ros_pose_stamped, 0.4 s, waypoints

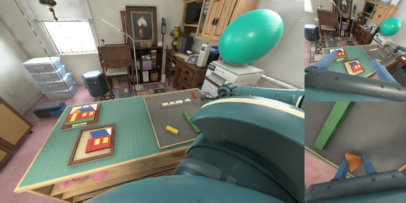R 143 -581 898, 0 -1 -100, 41 -91 0, 42. L 466 191 1246, 42 -85 -33, -88 -46 8, 110. Base. Head -43 39. Camera 92 -59 1361, 57 -53 -63, -68 -73 0
right_pose: {position: {x: 0.1434, y: -0.5806, z: 0.8979}, orientation: {x: 0.978, y: 0.208, z: -0.002, w: 0.003}}
right_gripper: {position: 0.0423}
left_pose: {position: {x: 0.4663, y: 0.1913, z: 1.2462}, orientation: {x: 0.710, y: -0.404, z: 0.477, w: 0.324}}
left_gripper: {position: 0.1100}
base: {forward: 0.0000, left: 0.0000, turn_left: 0.000}
head: {pan: -0.752, tilt: 0.679}

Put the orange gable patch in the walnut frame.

right_pose: {position: {x: 0.2128, y: -0.5547, z: 0.9431}, orientation: {x: 0.968, y: 0.246, z: 0.009, w: 0.037}}
right_gripper: {position: 0.0324}
left_pose: {position: {x: 0.4663, y: 0.1915, z: 1.2461}, orientation: {x: 0.710, y: -0.404, z: 0.477, w: 0.324}}
base: {forward: -0.0002, left: 0.0000, turn_left: 0.000}
